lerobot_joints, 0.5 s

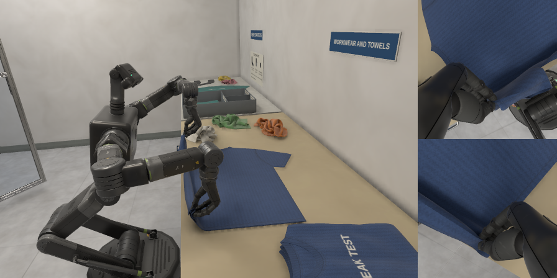R joints -39 101 52 97 99 -98 17, 369 -462 868, -70 0 -71, 71 0 -70, 0, tips 16 39 125, 21 52 126, 5 50 126, -12 47 122, -28 49 109. L joints 124 25 -89 106 114 -94 82, 367 33 965, -62 0 -79, -79 0 62, 0, tips 14 -40 123, 22 -51 126, 5 -43 124, -12 -47 122, -27 -49 109. Torso joints 165. Base. Camera 355 -1276 1458, 9 92 -37, 99 -12 -6
{"right_j1.pos": -39.3, "right_j2.pos": 101.3, "right_j3.pos": 52.4, "right_j4.pos": 97.5, "right_j5.pos": 99.4, "right_j6.pos": -97.9, "right_j7.pos": 16.6, "right_grip.pos": 0, "right_thumb_x.pos": 15.5, "right_thumb_y.pos": 38.7, "right_thumb_z.pos": 125.1, "right_index_x.pos": 20.8, "right_index_y.pos": 51.6, "right_index_z.pos": 125.8, "right_middle_x.pos": 5.0, "right_middle_y.pos": 50.0, "right_middle_z.pos": 126.0, "right_ring_x.pos": -12.5, "right_ring_y.pos": 46.7, "right_ring_z.pos": 122.0, "right_little_x.pos": -27.6, "right_little_y.pos": 49.0, "right_little_z.pos": 109.2, "left_j1.pos": 123.9, "left_j2.pos": 25.5, "left_j3.pos": -89.0, "left_j4.pos": 106.5, "left_j5.pos": 114.3, "left_j6.pos": -94.4, "left_j7.pos": 82.1, "left_grip.pos": 0, "left_thumb_x.pos": 14.1, "left_thumb_y.pos": -40.4, "left_thumb_z.pos": 123.4, "left_index_x.pos": 21.7, "left_index_y.pos": -51.4, "left_index_z.pos": 126.0, "left_middle_x.pos": 4.6, "left_middle_y.pos": -43.4, "left_middle_z.pos": 123.8, "left_ring_x.pos": -12.4, "left_ring_y.pos": -47.5, "left_ring_z.pos": 121.9, "left_little_x.pos": -27.2, "left_little_y.pos": -48.5, "left_little_z.pos": 109.2, "t1.pos": 165.3, "forward.pos": 0.0, "left.pos": 0.0, "turn_left.pos": 0.0}

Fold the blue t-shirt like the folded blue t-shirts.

{"right_j1.pos": -43.6, "right_j2.pos": 109.4, "right_j3.pos": 50.8, "right_j4.pos": 88.4, "right_j5.pos": 104.5, "right_j6.pos": -98.8, "right_j7.pos": 13.5, "right_grip.pos": 0, "right_thumb_x.pos": 19.9, "right_thumb_y.pos": 77.0, "right_thumb_z.pos": 104.6, "right_index_x.pos": 19.2, "right_index_y.pos": 31.3, "right_index_z.pos": 115.8, "right_middle_x.pos": 5.0, "right_middle_y.pos": 37.6, "right_middle_z.pos": 119.1, "right_ring_x.pos": -12.5, "right_ring_y.pos": 46.7, "right_ring_z.pos": 122.0, "right_little_x.pos": -27.7, "right_little_y.pos": 49.2, "right_little_z.pos": 109.2, "left_j1.pos": 120.4, "left_j2.pos": 21.9, "left_j3.pos": -91.2, "left_j4.pos": 91.9, "left_j5.pos": 112.5, "left_j6.pos": -96.7, "left_j7.pos": 71.0, "left_grip.pos": 1, "left_thumb_x.pos": 19.4, "left_thumb_y.pos": -71.6, "left_thumb_z.pos": 106.2, "left_index_x.pos": 18.5, "left_index_y.pos": -29.0, "left_index_z.pos": 115.2, "left_middle_x.pos": 5.2, "left_middle_y.pos": -37.1, "left_middle_z.pos": 119.4, "left_ring_x.pos": -12.4, "left_ring_y.pos": -48.2, "left_ring_z.pos": 121.9, "left_little_x.pos": -27.6, "left_little_y.pos": -49.3, "left_little_z.pos": 109.2, "t1.pos": 165.1, "forward.pos": 0.0, "left.pos": 0.0, "turn_left.pos": 0.0}
